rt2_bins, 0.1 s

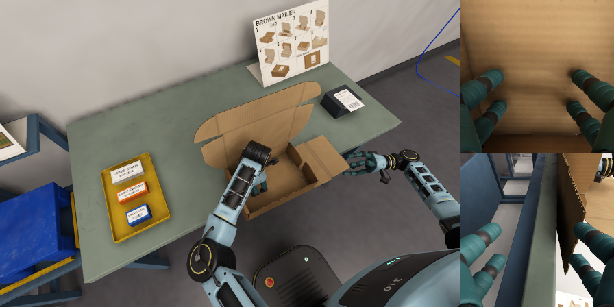R 388 -341 778, 44 89 -13, 6 12 99, 70, tips 19 -43 131, 19 43 131, -19 43 131, -19 -43 131. L 493 63 817, 0 0 -100, -100 3 0, 66, tips 19 41 131, 19 -41 131, -19 -41 131, -19 40 131. Base. Camera 256 255 1561, 46 -21 -87, -45 -89 -3

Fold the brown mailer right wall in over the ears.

0 130 133 122 128 128 128 97 128 128 128 128 128 128 128 128 128 128 128 128 128 128 128 128 128 128 106 128 128 128 128 128 128 128 128 128 128 128 128 128 128 128
